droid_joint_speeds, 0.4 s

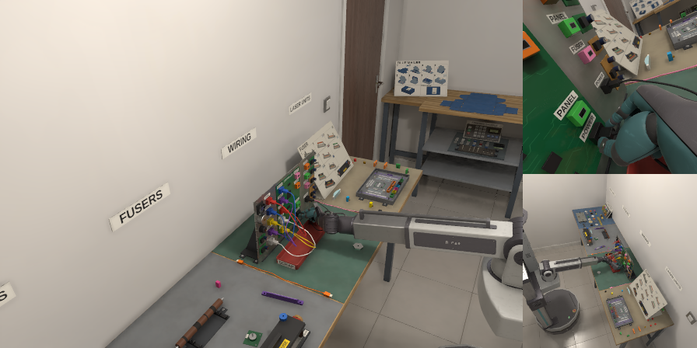R joints 7 81 174 -68 -43 159, 854 -220 919, 90 -15 -41, -20 -98 -8, 0, tips 14 37 123, 15 67 123, 7 33 74, -8 30 68, -18 31 60. Torso joints 601. Base. Camera 428 1257 1964, 34 -81 -47, -93 -35 -6

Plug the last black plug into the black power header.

[0.02, 0.08, -0.099, 0.16, -0.02, -0.28, 0.86, 0.002, -0.033, -0.001, 0.000, 0.013, 0.001, 0.000, 0.005, 0.013, 0.001, 0.001, 0.014, -0.001, 0.002, 0.015, 0.000, 0.000, 0.000, 0.000]
